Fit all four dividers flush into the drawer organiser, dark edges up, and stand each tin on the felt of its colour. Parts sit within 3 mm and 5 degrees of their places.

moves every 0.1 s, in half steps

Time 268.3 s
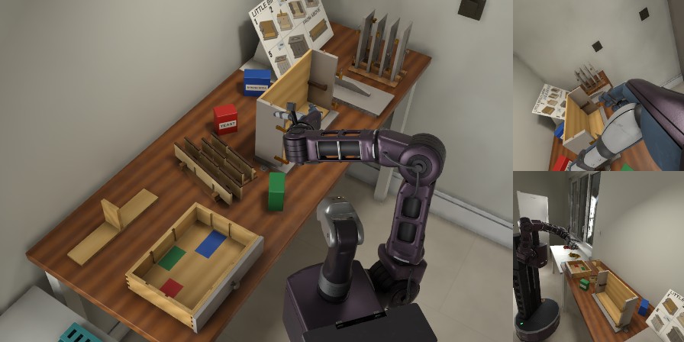C546 R534740534454534582589514544081t513490603i518589604m503590605r489590602l476588586e593711465

R498500498
hold
Ri501500500r500491501l500498501
Rm501500500r500464495l502480506
Ri502500500m502500500r502446473l505455497
Rr502455456l506448474
Rl504465460
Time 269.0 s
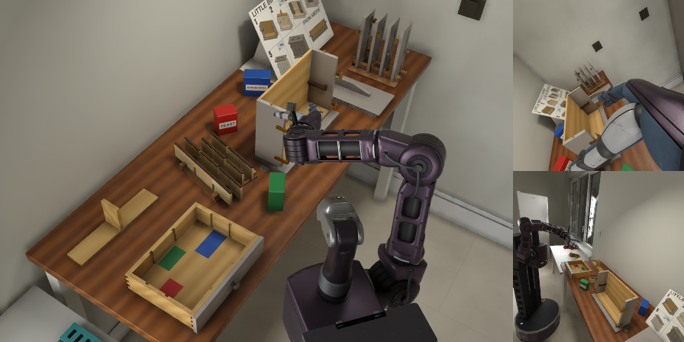C546 R534740534454534582589514544081t513490603i519589604m505590605r491537579l480545584e594711465

hold
Rl500499486
Rr500500498l501500498
R496496500r500500498l500500498
R496488500l501500498e500488500
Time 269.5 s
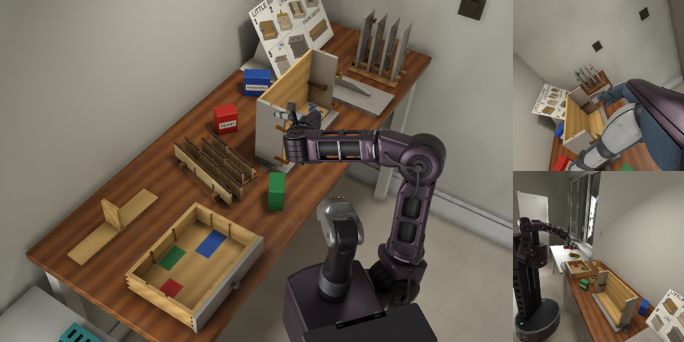C546 R534740534454534582589514544081t513489603i520589604m505590605r491533559l482532553e594711464

R498474500r500500498e500474500
R498462498l500500499e500460500
R498452498e500456500
R498442498r500500499e502454498
R498446498e502454498
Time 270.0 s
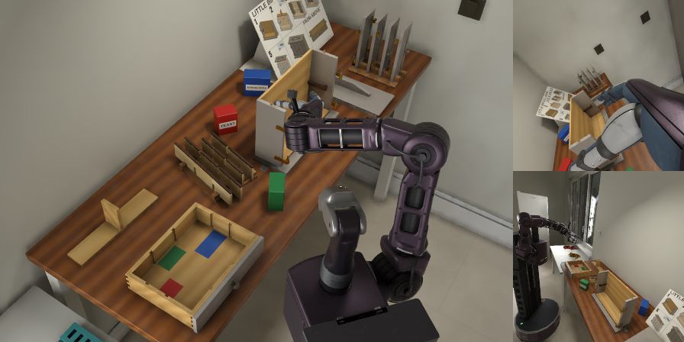C546 R534730534454534582589514544081t513489603i520589604m505590605r491533557l482532550e594703464

R498452498r500501499e500454500
R496458500e498456502
R496456500e498456500
R496454500e500456500
R498456498e500456500
